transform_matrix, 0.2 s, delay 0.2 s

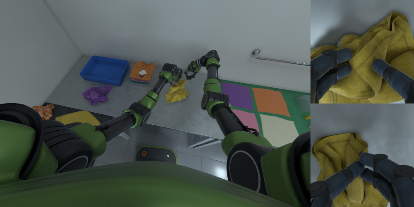R 740 -218 88, 0 14 -99, -24 -96 -14, 0, tips 0 -6 146, 12 5 148, -12 3 148. L 687 -114 70, 10 -10 -99, 70 -70 14, 26, tips 0 22 145, 12 -21 147, -12 -21 147. Base. Head 5 62. Camera 100 5 784, 46 4 -88, 9 -100 0
right matrix: 0.971 -0.238 0.004 0.740 -0.236 -0.962 0.139 -0.218 -0.030 -0.136 -0.990 0.088; gripper: 0.000; thumb: 0.000 -0.006 0.146; index: 0.012 0.005 0.148; middle: -0.012 0.003 0.148
left matrix: 0.704 0.703 0.104 0.687 0.711 -0.697 -0.098 -0.114 0.003 0.143 -0.990 0.070; gripper: 0.026; thumb: 0.000 0.022 0.145; index: 0.012 -0.021 0.147; middle: -0.012 -0.021 0.147
base: 0.000 0.000 0.000
head: 0.089 1.083

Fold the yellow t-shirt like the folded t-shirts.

right matrix: 0.971 -0.238 0.003 0.740 -0.236 -0.962 0.139 -0.218 -0.030 -0.136 -0.990 0.088; thumb: 0.000 0.013 0.136; index: 0.012 -0.011 0.140; middle: -0.012 -0.014 0.139
left matrix: 0.718 0.696 0.006 0.688 0.696 -0.718 0.000 -0.115 0.005 0.004 -1.000 0.068; thumb: 0.000 0.022 0.146
